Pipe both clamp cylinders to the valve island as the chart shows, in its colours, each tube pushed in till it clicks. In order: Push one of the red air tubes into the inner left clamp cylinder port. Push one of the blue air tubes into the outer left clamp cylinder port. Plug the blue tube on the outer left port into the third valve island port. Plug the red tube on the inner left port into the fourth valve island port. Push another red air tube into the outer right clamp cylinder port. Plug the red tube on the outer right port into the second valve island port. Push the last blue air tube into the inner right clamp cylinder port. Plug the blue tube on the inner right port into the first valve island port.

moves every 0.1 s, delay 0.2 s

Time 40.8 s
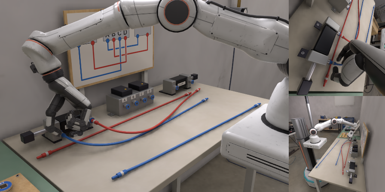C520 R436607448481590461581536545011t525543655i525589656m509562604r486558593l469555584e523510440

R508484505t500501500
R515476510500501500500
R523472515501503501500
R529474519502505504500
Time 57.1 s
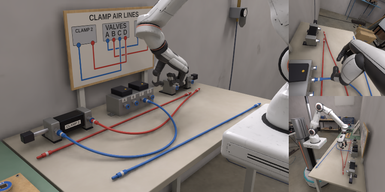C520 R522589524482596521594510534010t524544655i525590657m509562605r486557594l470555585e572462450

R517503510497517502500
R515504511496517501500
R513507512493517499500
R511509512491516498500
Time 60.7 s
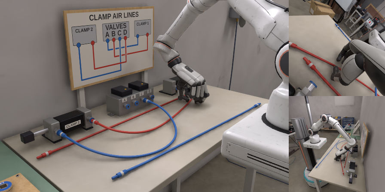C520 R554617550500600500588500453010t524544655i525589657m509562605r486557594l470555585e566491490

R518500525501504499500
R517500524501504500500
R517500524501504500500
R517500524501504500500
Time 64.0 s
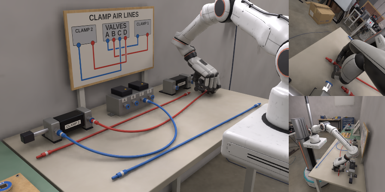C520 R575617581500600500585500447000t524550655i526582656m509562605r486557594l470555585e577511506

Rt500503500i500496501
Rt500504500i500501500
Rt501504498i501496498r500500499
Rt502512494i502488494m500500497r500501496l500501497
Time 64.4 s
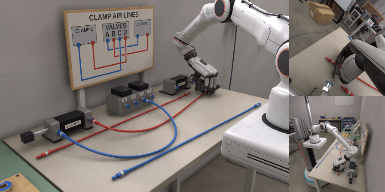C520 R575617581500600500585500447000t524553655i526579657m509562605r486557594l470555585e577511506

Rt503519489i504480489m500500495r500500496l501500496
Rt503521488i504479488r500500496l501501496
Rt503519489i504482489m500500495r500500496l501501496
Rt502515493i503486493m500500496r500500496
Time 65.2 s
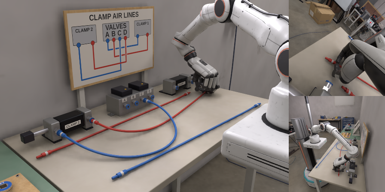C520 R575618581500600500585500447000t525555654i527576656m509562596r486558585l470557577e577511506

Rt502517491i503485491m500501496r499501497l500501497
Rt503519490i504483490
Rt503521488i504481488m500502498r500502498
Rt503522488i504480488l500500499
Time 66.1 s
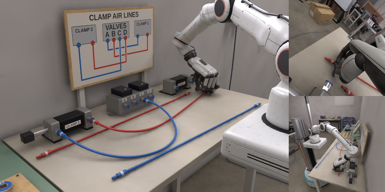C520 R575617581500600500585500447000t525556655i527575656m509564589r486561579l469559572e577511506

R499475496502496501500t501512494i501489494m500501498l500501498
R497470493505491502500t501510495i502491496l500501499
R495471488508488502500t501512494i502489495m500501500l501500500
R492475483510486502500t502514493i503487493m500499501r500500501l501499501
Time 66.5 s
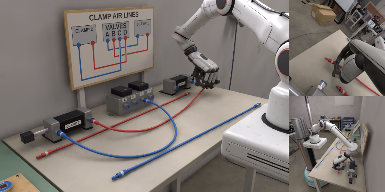C520 R575609580499600503587502451000t525555655i526576656m509565588r485561578l468560571e578505504

R489481479510485502500t502517491i503485491
R488485478510485501500t502519489i503482489m500499501
R488490477509486501500t502521488i502480488
R488493477509485501500t503523486i504479486
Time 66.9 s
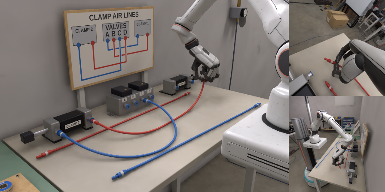C520 R570600574493598517595512472000t525555655i527576657m509564588r485561579l468559572e579482489

R488493477508484500500
R487493477507484499500
R487493477506483499500
R487493477505483498500
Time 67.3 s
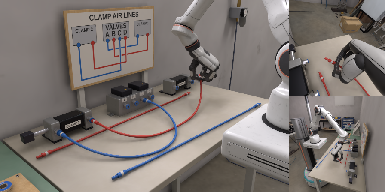C520 R564597565486595528599515498000t525555655i527575656m509564589r485561579l468559572e580469474

R487493478503483498500
R486494478502483497500
R486495478502483497500
R485497478502482497500
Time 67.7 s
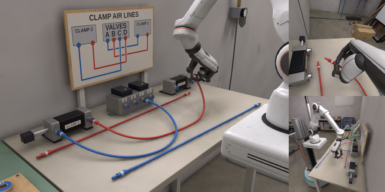C520 R558594555481594530596511525000t525555655i527575656m509564589r485561579l468559572e582462462

R484499477501482497500
R482501477501482498500
R481504479500483498500
R481506479498483496500
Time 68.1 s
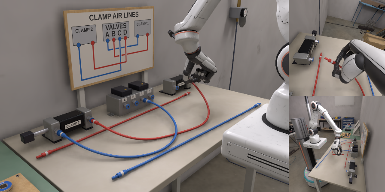C520 R550593545478594527586505551000t525556655i527575656m509564589r485561579l468559572e584458454

R479508479496483495500
R478509480493485495500t502522488i503481488
R474511479490489494500t502519489i503483489
R471513479488493494500t502520489i503482489
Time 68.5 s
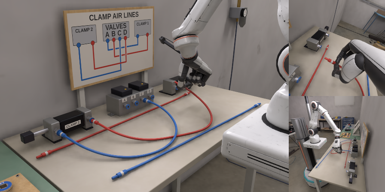C520 R541597535479596518570502571000t525556655i527575656m509564589r485561579l468559572e583457450

R470515484488497494500t502522487i503480487
R470516491489499494500t503523486i504479486
R475515499493500497500
R482512505496500499500
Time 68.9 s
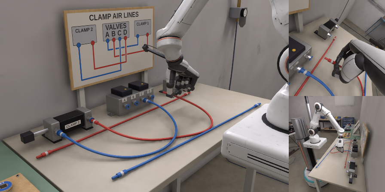C520 R529603526488599501564507576000t525556655i527575656m509564589r485561579l468559572e575461453

R489507507
R493504506t502522488i504481488
R497501503t502522487
Rt502518490i503484490m500500499
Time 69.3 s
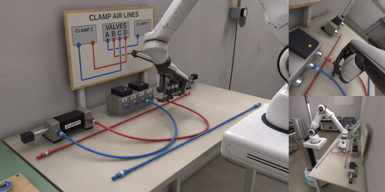C520 R521608528491600496564509576000t525556655i527575656m509564589r485561579l468559572e566467458

Rt501514492i502487493m500501498r500501498l500501499
Rt501511494i502490495m500501499r500501499
Ri502490495l501500500
Rm500500501r500500501
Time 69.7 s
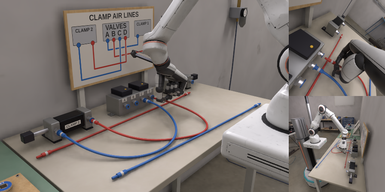C520 R521608528491599496564509576000t525555655i526575656m509565587r486562578l468560571e566467459

R502499500
Rm500499501l501500501
hold
hold
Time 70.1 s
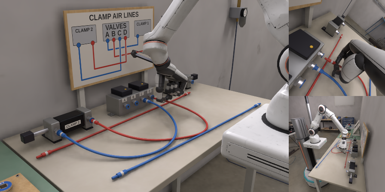C520 R521608528491599496564509576000t525555655i526575657m509565588r486562579l469560571e566467459

R500499503
R499499506
R498499506
hold
R499499502501500500500
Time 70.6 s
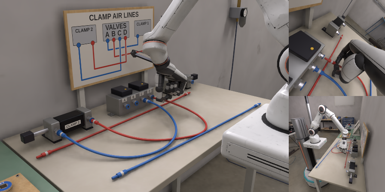C520 R521608530491599496564509576000t525555655i526575657m509564588r486562579l469560572e566468459

R499499501
R499499501
R499499501
hold
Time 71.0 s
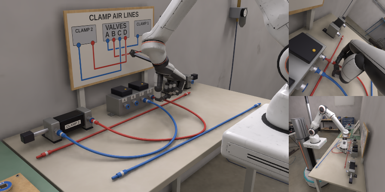C520 R520608531491600497564509576000t525555655i526575657m509564588r486562579l469560572e565468460

hold
R501499500
hold
R500499500
R498500499500504501500
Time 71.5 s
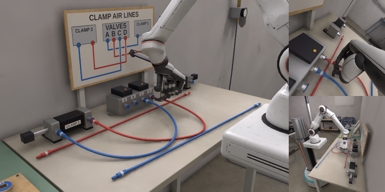C520 R519608531491600497564509576000t525555656i526575657m509564588r486562579l469560572e565469460

R496500498501508501500
R494500501501506501500t501513493i502489494
R494499504t502516492i503487492
R494498506t502518490i503484490
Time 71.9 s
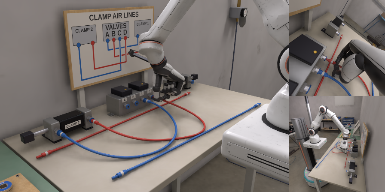C520 R518609531490599498569509571000t525555656i526575657m509564588r486562579l469560572e564469460

R494499506500500500500t502520489i503482489
R491498508t502522487i502480487
R490498509t503524486i503478486
R491498508
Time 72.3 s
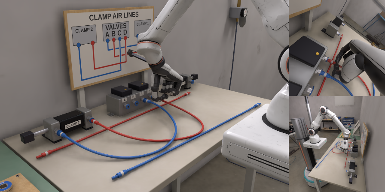C520 R517609532490599498570509571000t525555656i528575657m509564588r486562579l469560572e562471461

hold
hold
R498499502t503521487i504482488m500500502r500499501l501499501
R501499500500500500500t502509494i502494494m500497505r500497504l502497504
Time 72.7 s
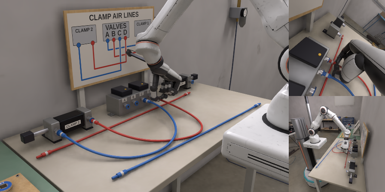C520 R516609533490599498570508571000t524555656i526575657m509564588r486562579l469560572e562471462

R501499499t500494500i499509499m500496510r500498508l501498507
R501499500t500488501i498514500m500499514r500498508l501498507
Rt500488502i498513501
Rt500492499i499507501r500500503l500499502
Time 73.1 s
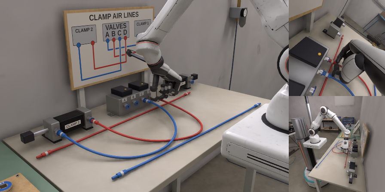C520 R515609533489599499570508571000t525553655i526580655m509560596r486559585l470557577e562471461

Rt500498498m499501503r500500503l500500502
R501498499t500501499i500499500r500500503l500500502
R503490498r500500503l500500502
R506481498500501500500r500499502l500500502
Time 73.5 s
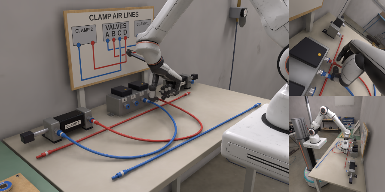C520 R516609533490599498570508571012t525543654i525590657m509562605r486558590l469556581e562471462

R511474498501504501500r500499502l501500502
R516472498502507502500
R518475499505510504500l501499501
R519479500507514505500
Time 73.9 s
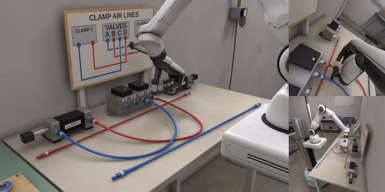C520 R519600532488599500573508568010t525544655i525590657m508562606r486557593l470556584e566467459

R520484501507516506500
R520487502506516506500
R521491504505516505500
R521493507503517504500
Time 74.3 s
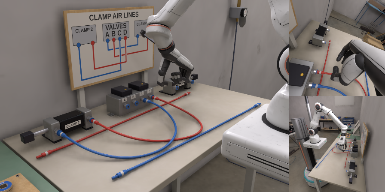C520 R527592533481597513585510552010t525544655i525590657m508562606r486557594l470555585e574462453

R520496511501518503500
R517499513499518502500
R514504516498518501500
R510506518498517501500
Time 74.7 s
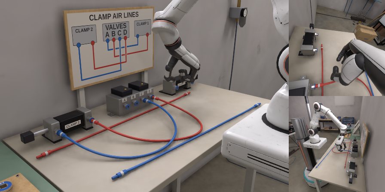C520 R535589538479595522595514528010t525544655i525590657m508562606r486557594l470555585e578460453

R507509519497517501500
R504511520495518501500
R501512519493517499500
R500512519492515498500
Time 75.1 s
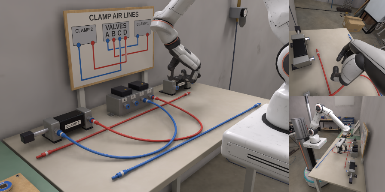C520 R539592546484596523599517501010t525544655i525590657m508562606r486557594l470555585e574465462

R500512519491514497500
R500513518490513496500
R500514516490512496500
R500514514492510496500
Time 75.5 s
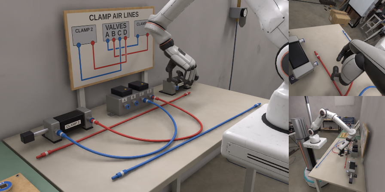C520 R540598554492599512596510475010t525544655i525590657m508562606r486557594l470555585e567478477

R500515513494508497500
R500516511496506498500
R501515509499503499500
R501513507
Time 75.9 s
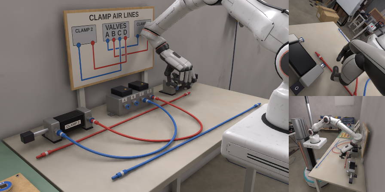C520 R540605560499600500592501460010t525544655i525590657m508562606r486557594l470555585e562495490

R501507503
R500501501
hold
hold
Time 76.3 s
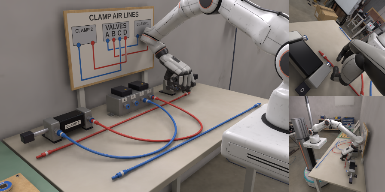C520 R540609562500600500591500458010t525544655i525590657m508562606r486557594l470555585e561503494

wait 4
R500499499
hold
hold
hold
R500507498500501500500
R499514497500502500500
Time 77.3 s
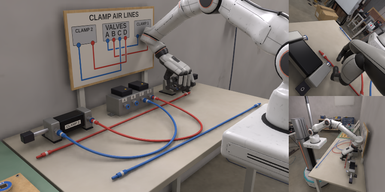C520 R539609562500600500591500459010t525544655i525590657m508562606r486557594l470555585e561502494

R499516497500502500500
R499512498
R500510499
R500507500
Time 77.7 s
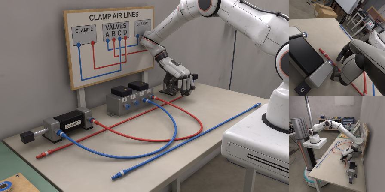C520 R539614562500600500590500457010t525544655i525590657m508562606r486557594l470555585e560505495

hold
R500501499
hold
hold
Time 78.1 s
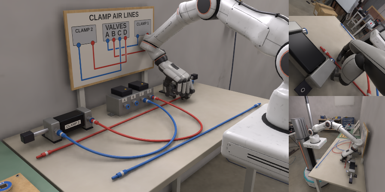C520 R539617561500600500590500456010t525544655i525589656m508562606r486557594l470555585e559507496

R500501499
R500502499
hold
Ri499499501
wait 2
R506501494500504500500
R511499489500508500500
R517499486500512500500t499500500i499501502
R521499487500515501500
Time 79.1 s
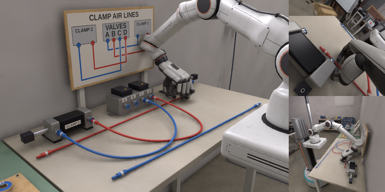C520 R539618561500600500589500454009t525544655i525588656m508562605r486557594l470555585e560507495

R523499493499516501500
R522500501499516500500i499502501
R519500508499515500500
R516500511499512500500
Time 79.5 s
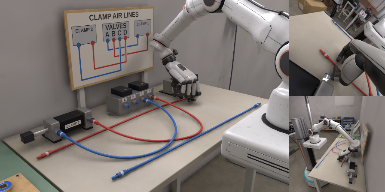C520 R548617556500600501577501437009t524544655i525588657m508562605r486557594l470555585e565502496

R513500511500508500500
R509500508500505500500
R505500504500503500500t501500500
hold
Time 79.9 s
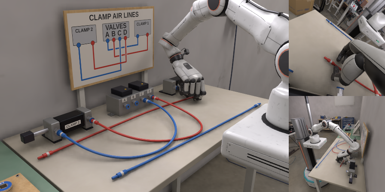C520 R555617560500600500565500424010t524544655i525589657m508562606r486557594l470555585e570505501

Ri499501500
hold
hold
hold
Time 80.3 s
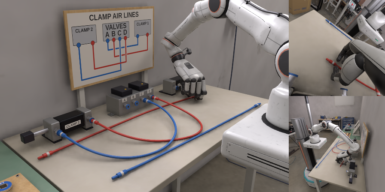C520 R556617561500600500562500422010t525544655i525589657m508562606r486557594l470555585e571507502

hold
hold
hold
R500500499i500499500
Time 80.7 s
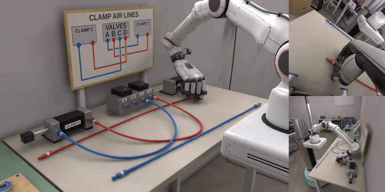C520 R556617562500600500562500422010t525544655i525590657m508562606r486557594l470555585e571507502

R499500498t500505500i501495500
R498500498
Ri501495500
Rt500503500i501495500
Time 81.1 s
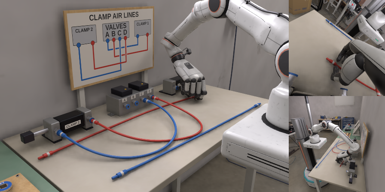C520 R556617561500600500562500422009t525545655i525588657m508562606r486557594l470555585e571506502

Ri501495500
Rt500503500i500495500
Rt500503500i500495500
Rt500504500i500495500
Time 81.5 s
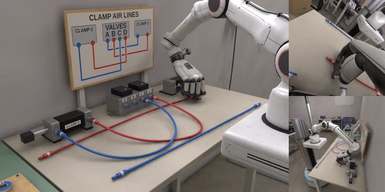C520 R555617561500600500562500422000t525550655i527582657m508562606r486557594l470555585e570507502

Rt500500499i499500500
Rt501509496i501492496m500500498r500500498l500501498
Rt502517491i503484491m500499495r500500496l501500496
Rt502518491i503483490r500500496l501501496
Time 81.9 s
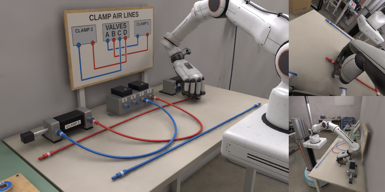C520 R555617561500600500562500422000t524552655i526579657m508562606r486557594l470555585e570506502

R501497499t501513494i502488494m500500495r500500496l501501496
R501494499t501510495i500491495m501500495r500500496l501501496
R500489499r500500496
R500485499500499500500m500500496r500501496l500501497
